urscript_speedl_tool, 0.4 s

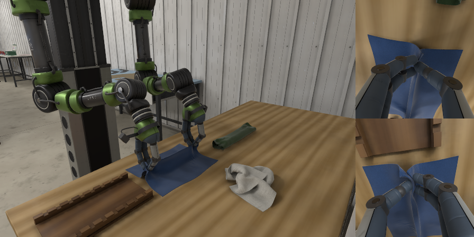R -97 373 611, -1 100 1, -69 -2 72, 0, tips 0 -11 146, 12 5 147, -12 5 147. L 52 367 757, -2 100 1, 74 2 -67, 0, tips 0 8 145, 12 -4 146, -12 -3 147. Base. Camera 1279, 0 34 94, 100 1 0

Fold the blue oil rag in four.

speedl(in_tool([-0.003, -0.008, -0.013, 0.00, 0.00, -0.04]), a=5) # right
rq_move(254) # right
set_thumb([0.000, 0.000, 0.000]) # right
set_index([0.000, 0.000, 0.000]) # right
set_middle([0.000, 0.000, 0.000]) # right
speedl(in_tool([0.003, 0.004, -0.013, -0.01, 0.02, -0.03]), a=5) # left
rq_move(255) # left
set_thumb([0.000, 0.000, 0.000]) # left
set_index([0.000, 0.000, 0.000]) # left
set_middle([0.000, 0.000, 0.000]) # left
set_base([0.000, 0.000, 0.000])
